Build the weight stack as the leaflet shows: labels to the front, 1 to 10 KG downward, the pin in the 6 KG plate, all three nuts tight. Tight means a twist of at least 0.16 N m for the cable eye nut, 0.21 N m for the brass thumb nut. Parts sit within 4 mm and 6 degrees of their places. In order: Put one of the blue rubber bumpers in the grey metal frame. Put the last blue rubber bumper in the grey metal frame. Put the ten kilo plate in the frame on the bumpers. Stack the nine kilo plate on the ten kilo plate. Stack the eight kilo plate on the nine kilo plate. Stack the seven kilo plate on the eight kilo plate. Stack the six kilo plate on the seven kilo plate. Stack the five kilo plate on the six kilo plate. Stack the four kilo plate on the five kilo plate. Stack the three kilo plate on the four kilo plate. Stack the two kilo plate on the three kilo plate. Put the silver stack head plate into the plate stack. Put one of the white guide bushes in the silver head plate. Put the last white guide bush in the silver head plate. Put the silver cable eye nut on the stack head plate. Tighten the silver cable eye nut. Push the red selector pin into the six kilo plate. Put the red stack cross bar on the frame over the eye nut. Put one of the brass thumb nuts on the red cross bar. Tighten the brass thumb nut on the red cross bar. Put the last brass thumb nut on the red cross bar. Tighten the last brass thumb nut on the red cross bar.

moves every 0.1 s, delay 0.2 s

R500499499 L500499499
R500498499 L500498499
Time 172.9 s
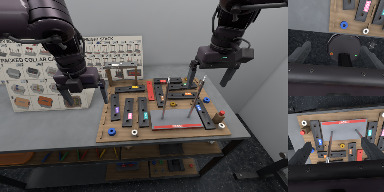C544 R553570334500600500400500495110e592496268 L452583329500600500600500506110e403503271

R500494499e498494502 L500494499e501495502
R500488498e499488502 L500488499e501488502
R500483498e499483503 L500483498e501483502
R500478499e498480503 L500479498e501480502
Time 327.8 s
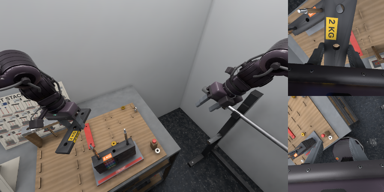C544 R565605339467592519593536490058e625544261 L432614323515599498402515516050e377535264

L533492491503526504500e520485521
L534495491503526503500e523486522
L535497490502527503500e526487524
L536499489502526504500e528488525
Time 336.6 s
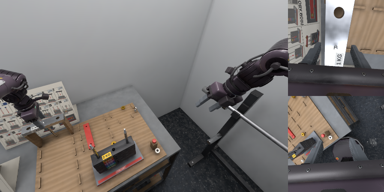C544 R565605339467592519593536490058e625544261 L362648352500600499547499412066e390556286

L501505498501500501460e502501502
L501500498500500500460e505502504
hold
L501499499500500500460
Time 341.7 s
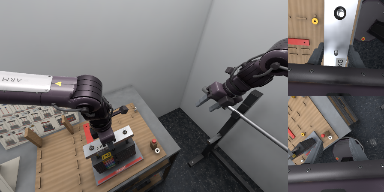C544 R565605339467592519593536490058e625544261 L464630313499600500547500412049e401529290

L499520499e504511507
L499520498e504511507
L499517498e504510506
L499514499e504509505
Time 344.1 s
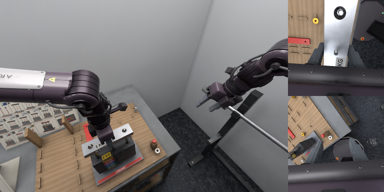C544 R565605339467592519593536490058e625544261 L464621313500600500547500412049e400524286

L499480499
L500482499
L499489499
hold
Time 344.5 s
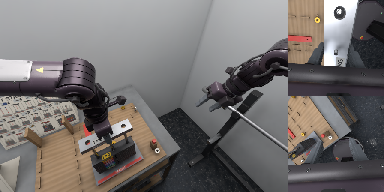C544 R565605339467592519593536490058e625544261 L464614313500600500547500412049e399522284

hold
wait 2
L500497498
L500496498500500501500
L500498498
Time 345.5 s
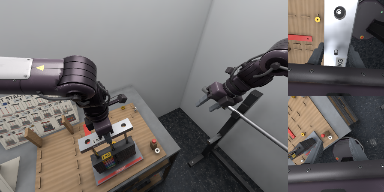C544 R565605339466592519593536490058e625544261 L464614313499600500547500412049e400521285

L499517498e504506507
L499519498e504509508
L499520498e504510508
L499520499e504511508
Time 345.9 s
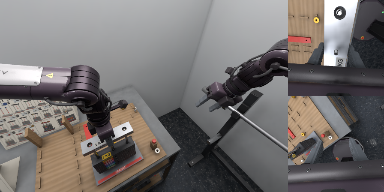C544 R565605339467592519593536490058e625544261 L464621313499600500547500412049e400523286

L499520499e504511508
L499520498e505512508
L499519498e504511507
L499520498e504511507
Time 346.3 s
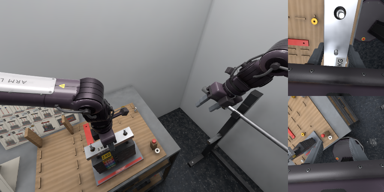C544 R565605339467592519593536490058e625544261 L464632313499600500547500412049e402529291

L499519499e505511507
L499517499
L500514499
L499510498
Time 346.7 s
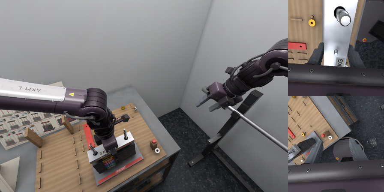C544 R565605339467592519593536490058e625544261 L464642313499600500547500412049e404534294

L499506498
hold
hold
hold
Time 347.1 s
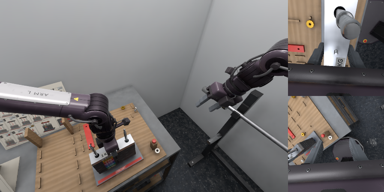C544 R565605339467592519593536490058e625544261 L464646313500600500547500412049e404537295

hold
L499498499
hold
L498497499
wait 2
L500498499
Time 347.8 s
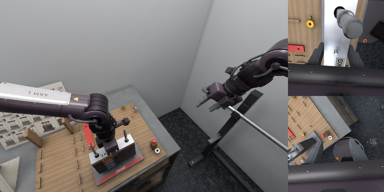C544 R565605339467592519593536490058e625544261 L464646313499600500547500412049e404537295

hold
L500498498
L499500498500500500512
hold
hold
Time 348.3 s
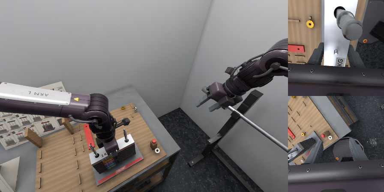C544 R565605339467592519593536490058e625544261 L464646313499600500547500412049e404537295

hold
hold
hold
L499498499
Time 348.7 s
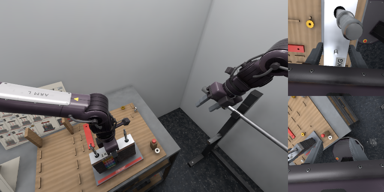C544 R565605339467592519593536490058e625544262 L464646313499600500547500412061e404537295

L499489499
L497478500
L488470503501498497500e482484482
L478466507503496495500
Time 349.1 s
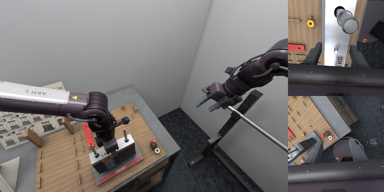C544 R565605339466592519593536490058e625544261 L463642313499600500547500412061e403535293

L468466511504494493500
L461468514505493491500
L458470515505492490500
L457470516505492490500
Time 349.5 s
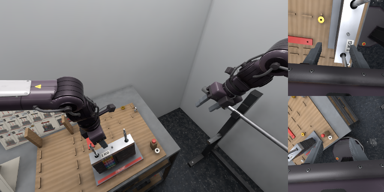C544 R565605339466592519593536490058e625544262 L451627319510599506554500416061e385531276

L458469517505492491500e476509457
L460470516505492491500
L464472514505493492500
L467476512504494493500
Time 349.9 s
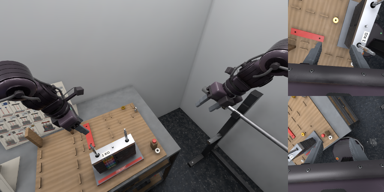C544 R565605340467592519593536490058e625544262 L433613327524596516564496423061e373536256

L476482509503495495500
L484488506502496497500
L492494503
hold
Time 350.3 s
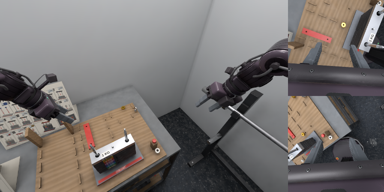C544 R565605340467592519593536490058e626544262 L421605332531592522569494428061e370541248

hold
L501499498
hold
hold
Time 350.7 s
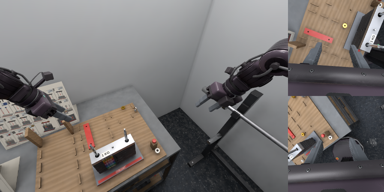C544 R565605340467592519593536490058e625544262 L421605332531593522570494428061e370541248

B499504500
B495513500
B489526500
B484538500
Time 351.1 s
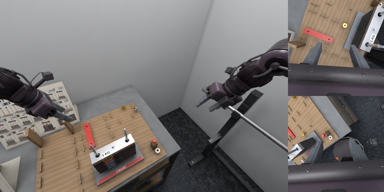C545 R565605339466592519593536490058e624544261 L420604332530593522570494429061e368541247

B480547499
B478552499
B477553500
B479551500
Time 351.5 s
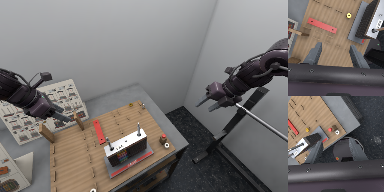C544 R565604339467592519593536490058e625544262 L420605331531592523570494429061e370541247

B482545499
L503499501500500500500 B485536499
B490523500
B496510500
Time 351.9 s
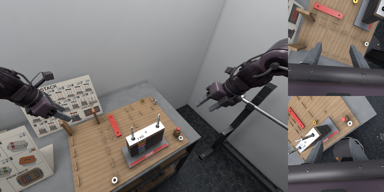C544 R566605340467592519593535490058e629544264 L421605332531592523570494428061e373541249

hold
L506499501
hold
hold
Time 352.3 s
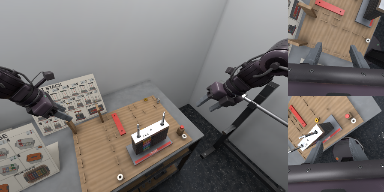C544 R566605340466592519593536490058e625544262 L421605332531592522570494428061e370541248

hold
hold
hold
hold
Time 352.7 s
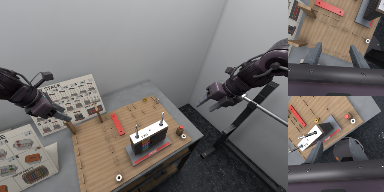C544 R565605339467592519593536490058e626544262 L421605332531592523570494429061e370541248

hold
L508508494501503499480
L515519487502507498500
L522531481502510497500
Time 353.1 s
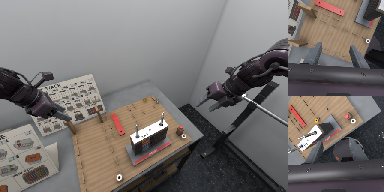C544 R565605340467592519593536490058e625544262 L421605332531592523569494428061e370541247

L528538477503513496500
L533543475503515495500e497517498
L535545474503515495500
L535546473504515495500
